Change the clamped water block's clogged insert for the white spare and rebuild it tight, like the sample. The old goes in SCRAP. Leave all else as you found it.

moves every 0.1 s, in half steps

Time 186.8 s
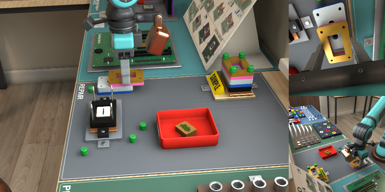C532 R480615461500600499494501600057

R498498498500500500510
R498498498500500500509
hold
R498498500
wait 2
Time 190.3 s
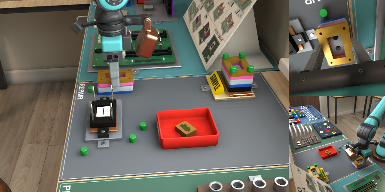C532 R474616460500600499494501600057

R494502500
hold
hold
hold
R498498500500500498510
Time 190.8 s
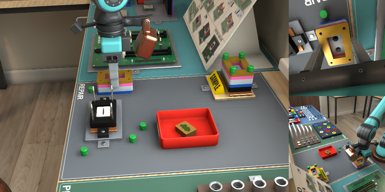C532 R473617460500600499494501600057

R498498500500500498509
hold
hold
R498498498
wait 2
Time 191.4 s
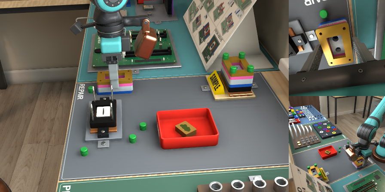C532 R473617460500600499494501600066

R498506500
R498514500
R498518500
R498514498
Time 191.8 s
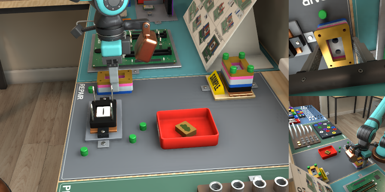C532 R473620460500600499494501600066

hold
hold
hold
R498498500500500500460
R498498500500500500460
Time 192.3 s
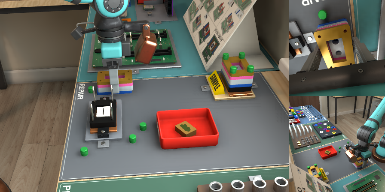C532 R473620460500600499494501600066

R498498500500500500460
R498496500500500500490
R498496500500500500490
R498496500500500500490
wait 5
R498494498
R496492498
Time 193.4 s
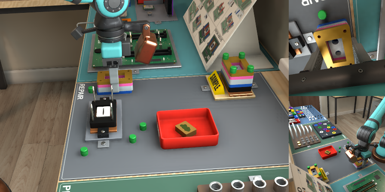C532 R473620460500600499494501600058

R492494500
R492496500
R494500500
hold
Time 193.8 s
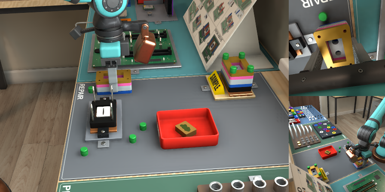C532 R472620460500600499494501600058

hold
hold
R498498498500500500510
R498498498500500500509
hold
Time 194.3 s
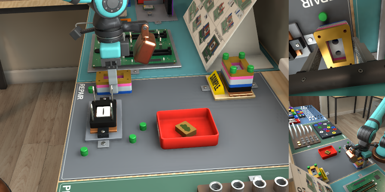C532 R472620460500600499494501600067

hold
hold
R498496500
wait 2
R498502500
R498508500
R498510500
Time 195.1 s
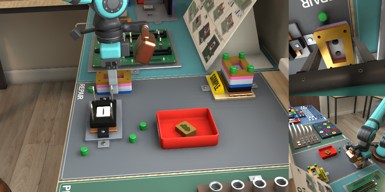C532 R472621460500600499494501600067

R498508500
hold
hold
hold
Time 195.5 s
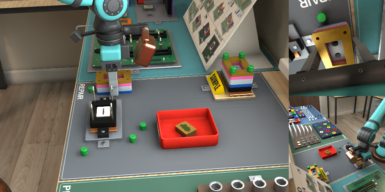C532 R472622460500600499494501600067

R498498498500500500460
R498498498500500500460
R498498498500500500460
R498498498502500500490
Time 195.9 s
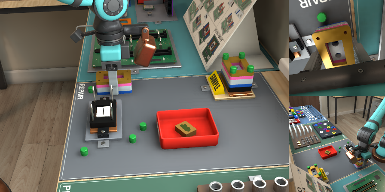C532 R472622460500600499494501600058

R498498498502500500490
R498498498500500500490
hold
hold
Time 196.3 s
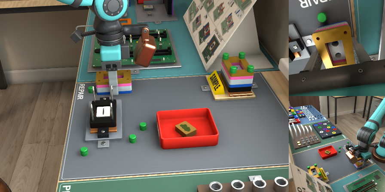C532 R472622460500600499494501600058

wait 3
R498482500
R498464500
R498434500
R498412498502492500500
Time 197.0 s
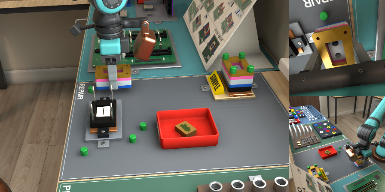C532 R472616460500600499494501600058

R497398488502456500500
R496402474502414500500
R493424447502386500500
R490456425500378500500
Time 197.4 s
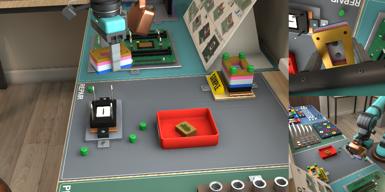C532 R472602455500600500449500586058

R488478408500376500500
R488490400500376500500
R488494399500376500500
R488496400500376500500
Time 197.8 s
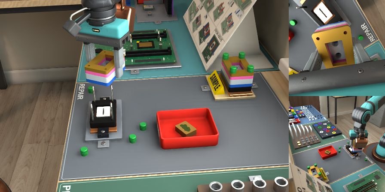C532 R470601439500600501405499532058

R488500405500394500500
R490504416500432500500
R491506437498468500500
R495502464
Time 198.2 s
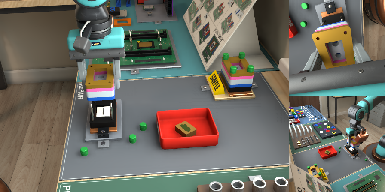C532 R469602427499600501400499495058

R497498484
hold
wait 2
R498502500
R498506500
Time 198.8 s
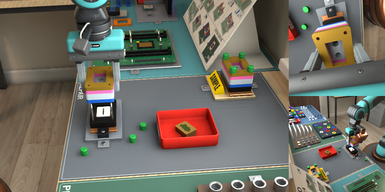C532 R469602425499600500400499494058

R498510500
R498508500
R498508500
R498506500
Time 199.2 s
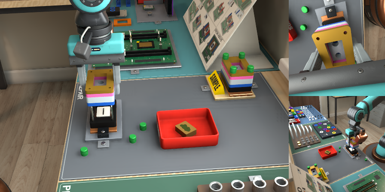C532 R469604425499600500400499494058

hold
hold
hold
hold
R498512500
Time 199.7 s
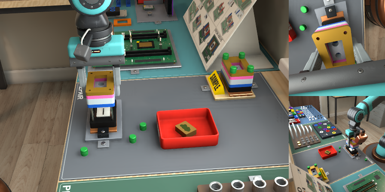C532 R469605425499600500400499494058

R498528500
R498540498
R498542498
R498536498
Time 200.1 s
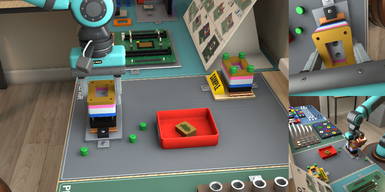C532 R469612425499600500400499494058

R498530500
R498516500
hold
hold
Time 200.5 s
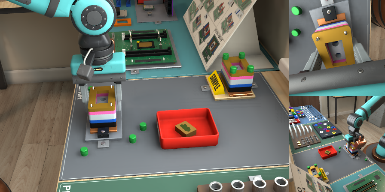C532 R469615425500600500400500494058

hold
hold
R498500500500500500514
hold
hold
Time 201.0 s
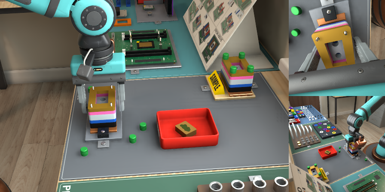C532 R469616425500600500400500494072

hold
R498482498
R498454498
R498432500
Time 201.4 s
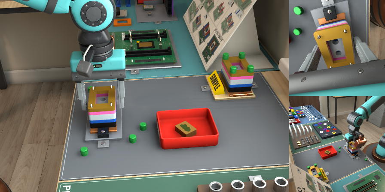C532 R469612425499600500400499494072

R498424500
R498438500
hold
hold
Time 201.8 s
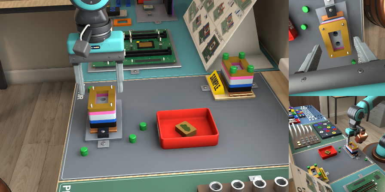C532 R469603425500600500400500494072

R498494500
hold
hold
R519494491500528500460
R539490482500558500460
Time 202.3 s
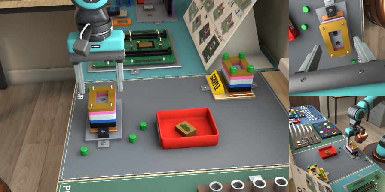C532 R469602424500600500400500497062

R567492472500592500465
R582494467500612500500
R590504463500624500500
R587516464499628498500
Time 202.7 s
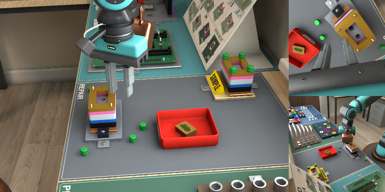C532 R482602420499600500415499552027

R565542472499628498500
R540562482499622499500
R516568492500604497500
R504558496499582497500
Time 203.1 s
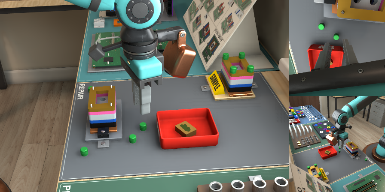C532 R491611416499600500469499595027

R499536497501550498500
hold
R498504500500508500500
hold
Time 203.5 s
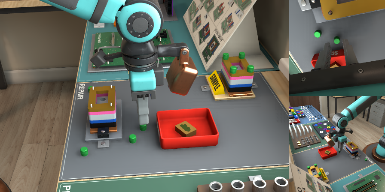C532 R491616416500600501491499600027

hold
hold
R498514500
R498530500
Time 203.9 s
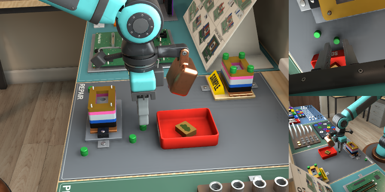C532 R491617416500600500491500600027

R498538500
R498532500
R498518498
hold
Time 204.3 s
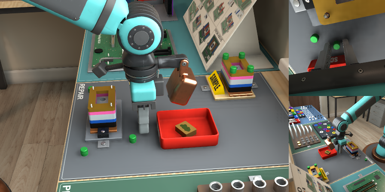C532 R491622416500600500491500600027

hold
R498498500
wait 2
R498498500500500500473
hold
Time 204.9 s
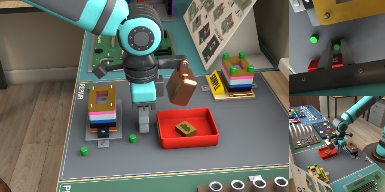C532 R491622416500600500491500600019

hold
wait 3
R498468498500492498500
R498442498500478498500
R496424498500440500500
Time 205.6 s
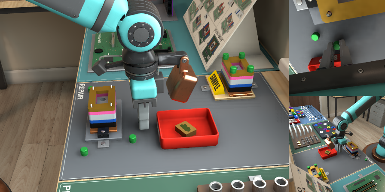C532 R491619416500600500486500599014

R496424499500404500500
R496428501500376500500
R494432504500364500500
R484440514500360500500
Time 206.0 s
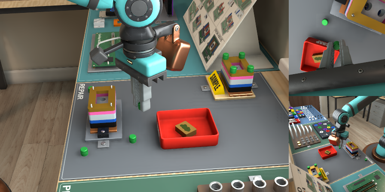C532 R491607416500600500431500573014

R471454528500356500500
R459470539501354502500
R452482545501352502500
R450492546500354502500
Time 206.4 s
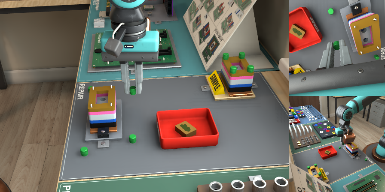C532 R486601422500600500400500498014

R449496547500354500500
R450500548500354500500
R451500548500358500500
R457504540500376500500
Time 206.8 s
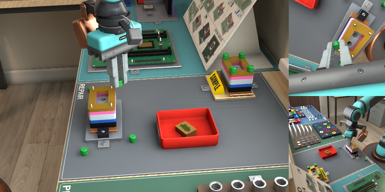C532 R479601429500600500427500431014

R468508530501400502500
R480508517501434502500
hold
R495500504500486500500
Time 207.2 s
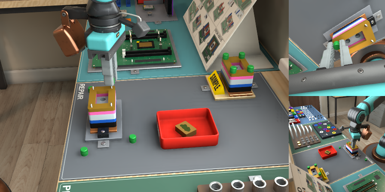C532 R474603434499600500475500403014

hold
hold
hold
R500500498
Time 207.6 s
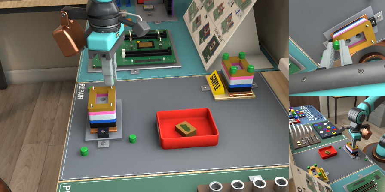C532 R473603434499600500477500403014

R500502498
R500506498
R498508499
R498508499
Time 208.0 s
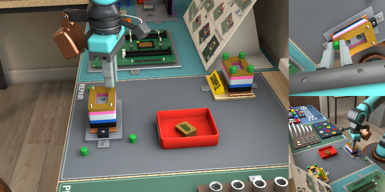C532 R474604434499600500477500403014

R498508499
hold
hold
hold
hold
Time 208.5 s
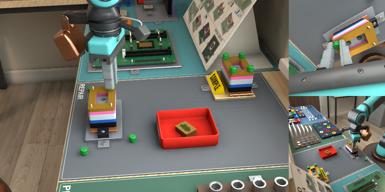C532 R474605434500600500477500403014

R498500499500546500500
R498500499500592500500
R498500499500628500500
R497500499500638500500
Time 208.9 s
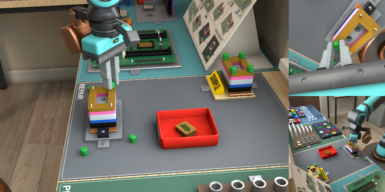C532 R474605434499600500433500425014

R497500500500642500500
R499500499500644500500
R498500499500644500500
R498500499500644500500
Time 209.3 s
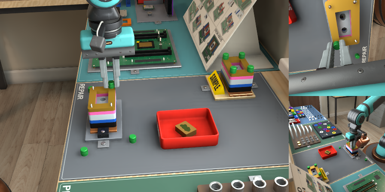C532 R474605434499600500401499487014

R498500498500644500500
R498500498500644500500
R498500499500644500500
R497500499500644500500
